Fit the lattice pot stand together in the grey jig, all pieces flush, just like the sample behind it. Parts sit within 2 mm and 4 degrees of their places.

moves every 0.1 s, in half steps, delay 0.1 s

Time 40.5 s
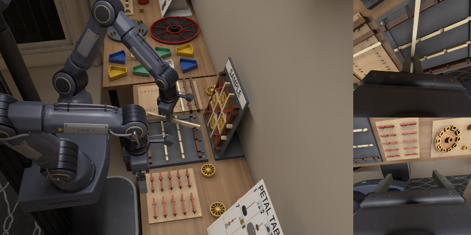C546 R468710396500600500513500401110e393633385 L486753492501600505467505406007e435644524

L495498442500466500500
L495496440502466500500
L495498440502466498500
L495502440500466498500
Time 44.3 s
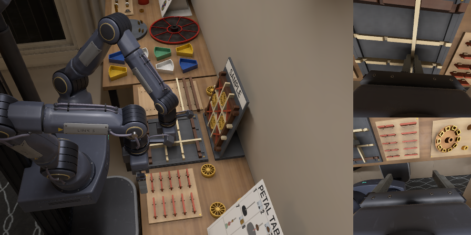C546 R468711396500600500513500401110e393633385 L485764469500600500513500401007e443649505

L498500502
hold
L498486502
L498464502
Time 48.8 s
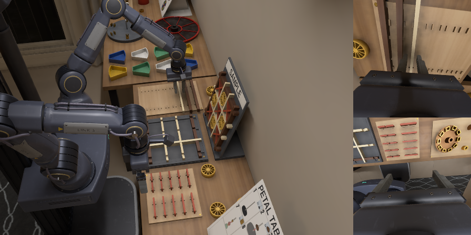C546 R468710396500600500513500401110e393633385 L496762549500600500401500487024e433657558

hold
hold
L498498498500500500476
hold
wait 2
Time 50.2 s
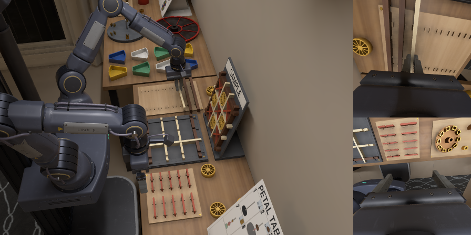C546 R468710396500600500513500401110e393633385 L496756546501600501402501480007e431654557

L488490453500466498500
L488496453500466500500
L488498453502468500500
L488498451502466500500
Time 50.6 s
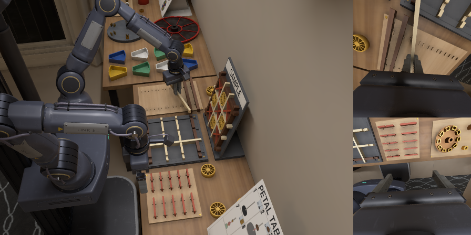C546 R468710396500600500513500401110e393633385 L493754534501600502412502453007e431649549

L488496453500466498500
L488496451500466498500
L488498453502466500500
L488498451502466500500
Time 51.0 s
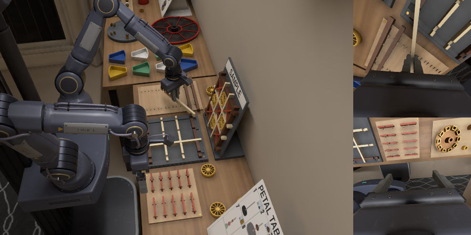C546 R468710396500600500513500401110e393633385 L491753525501600503424503435007e431647545

L488498453500466498500
L488496453500466498500
L488496451500466500500
L488498453502466500500
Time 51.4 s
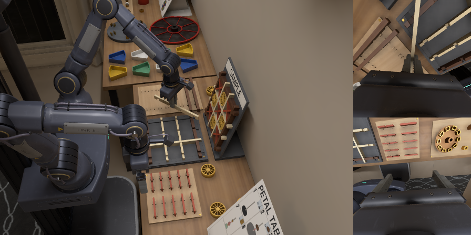C546 R468710396500600500513500401110e393633385 L489753514501600504444504417007e433645538

L488498453502466498500
L488496453502466498500
L488496453500466498500
L488498453500466500500
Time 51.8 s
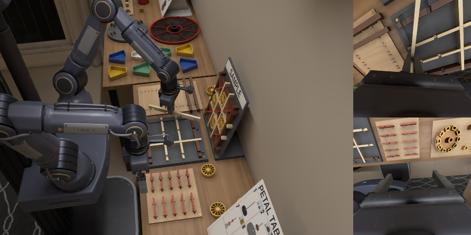C546 R468710396500600500513500401110e393633385 L487753504501600506467506406007e434644531

L488498453500464500500
L490498453502466498500
L488498453502466498500
L488502453500466498500
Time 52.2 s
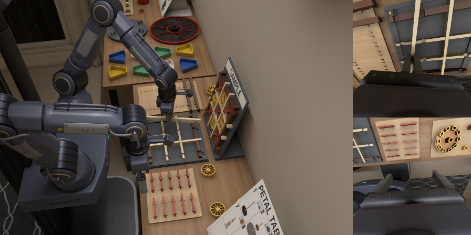C546 R468710396500600500513500401110e393633385 L485753493500600507493507401007e435643523

L488508457500468498500
L491520471500478500500
L495528484500490500500
L498520496
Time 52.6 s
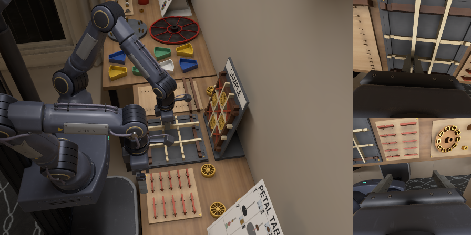C546 R468711396500600500513500401110e393633385 L483756485499600507512507401007e436644515

L498506500
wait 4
L498498502
hold
hold
L498500502
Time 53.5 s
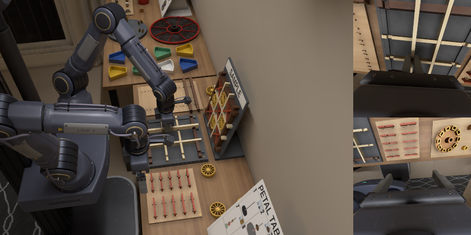C546 R468711396500600500513500401110e393633385 L483758485499600507513507401007e438645514

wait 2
L500504502
L500510502
L498514502
L498514500
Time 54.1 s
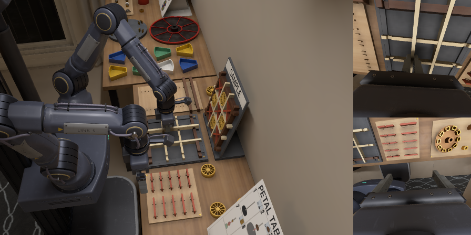C546 R468711396500600500513500401110e393633385 L483759486499600507513507401007e439645514

L498514500
L498510500
L498508500
L500504498
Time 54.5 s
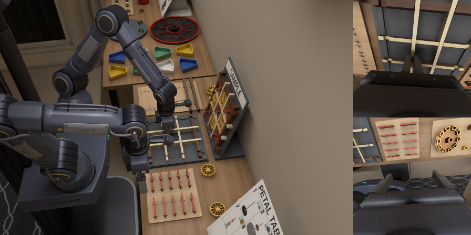C546 R468710396500600500513500401110e393633385 L483762485499600507513507401007e440646513

L500504496
L500506496496500498500
L500506498494500499500
L498504500492500499500
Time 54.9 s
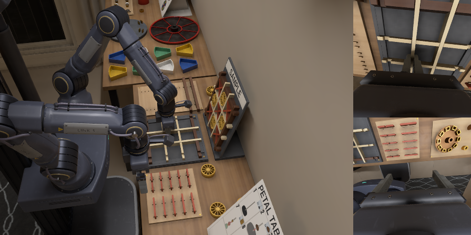C546 R468711396500600500513500401110e393633385 L483763485499600507513507401007e441647513

L498504500492500499500
L496504502492500499500
L496504502
hold
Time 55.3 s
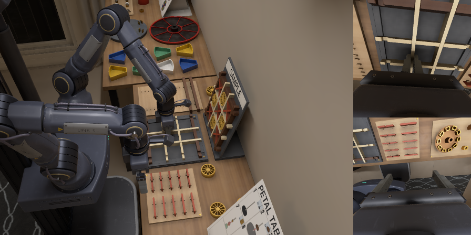C546 R468710396500600500513500401110e393633385 L484763485500600501513501401007e441647516

hold
L498504502500500500519
hold
hold
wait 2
